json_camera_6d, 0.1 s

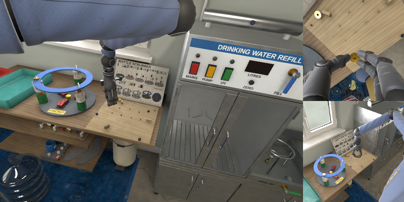R -258 1 1014, -11 82 57, 56 52 -64, 17, tips 0 -20 176, 15 20 178, -15 21 178. Base. Camera 760, 11 -82 -57
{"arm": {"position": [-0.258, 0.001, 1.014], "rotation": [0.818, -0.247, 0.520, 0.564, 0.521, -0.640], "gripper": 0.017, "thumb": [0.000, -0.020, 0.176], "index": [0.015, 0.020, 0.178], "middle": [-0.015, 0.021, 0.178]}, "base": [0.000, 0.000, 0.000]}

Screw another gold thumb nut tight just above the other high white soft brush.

{"arm": {"position": [-0.288, -0.042, 1.025], "rotation": [0.713, -0.328, 0.619, 0.692, 0.466, -0.551], "gripper": 0.002, "thumb": [0.000, -0.011, 0.173], "index": [0.015, 0.014, 0.175], "middle": [-0.015, 0.013, 0.175]}, "base": [0.000, 0.000, 0.000]}
